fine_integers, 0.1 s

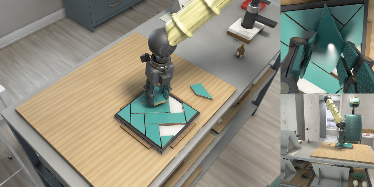R 641 -124 946, 1 0 -100, -36 -93 -1, 46. Base. Camera 244 398 1675, 45 -49 -74, -72 -69 2
64097,-12436,94610,-30821,5771,-100,4551,0,0,0

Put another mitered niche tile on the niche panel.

59329,-15098,93788,-29743,10013,24,3567,12,3,-2
